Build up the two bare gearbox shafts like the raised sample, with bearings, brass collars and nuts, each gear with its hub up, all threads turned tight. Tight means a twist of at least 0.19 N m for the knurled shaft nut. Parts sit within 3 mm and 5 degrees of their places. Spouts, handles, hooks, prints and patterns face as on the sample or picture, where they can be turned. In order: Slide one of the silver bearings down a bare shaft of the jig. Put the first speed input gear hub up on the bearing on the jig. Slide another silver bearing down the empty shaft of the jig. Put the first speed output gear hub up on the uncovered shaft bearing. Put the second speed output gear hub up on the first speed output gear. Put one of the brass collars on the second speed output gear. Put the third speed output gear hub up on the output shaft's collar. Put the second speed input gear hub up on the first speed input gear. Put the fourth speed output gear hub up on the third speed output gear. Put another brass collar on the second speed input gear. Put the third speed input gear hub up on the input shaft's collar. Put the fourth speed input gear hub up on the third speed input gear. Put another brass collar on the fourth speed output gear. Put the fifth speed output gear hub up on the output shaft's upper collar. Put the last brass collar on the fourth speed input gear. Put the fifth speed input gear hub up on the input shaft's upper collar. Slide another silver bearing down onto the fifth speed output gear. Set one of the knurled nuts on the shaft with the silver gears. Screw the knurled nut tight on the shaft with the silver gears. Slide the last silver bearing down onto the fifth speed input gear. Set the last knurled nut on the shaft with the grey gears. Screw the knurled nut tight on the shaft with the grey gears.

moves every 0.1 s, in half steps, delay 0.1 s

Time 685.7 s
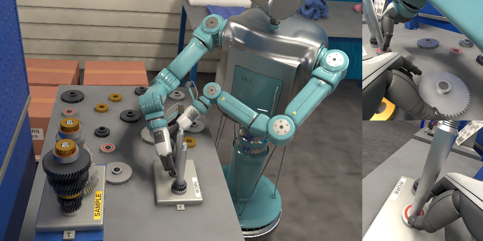C535 R517712483542590496493498400015t518525624i515567625m507544575e505688577 L510716536437577515524500597064t515506624i515400625m507456574e607692514

R505554504504500501500
Rt491498500i498505500
Ri498506500
Rt490498500
R505556504t489498500i500500501
Rt488498500i501497500
R505556504t487499501
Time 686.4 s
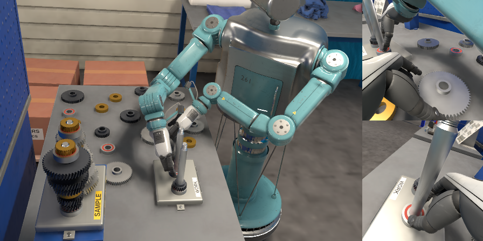C535 R516712483543590497493500400017t519525624i515570626m507544575e505688576 L510716536437577515524500597064t515506624i515400625m507456574e607692514

Rt492499501i501496499m500500499
Rt496504500i501493499m500500498
Rt496508498i501490498m500500497
R507552504t496512497i501487496m500500497
R509538505t496514497i502485496m500500497
R507526506i502487497
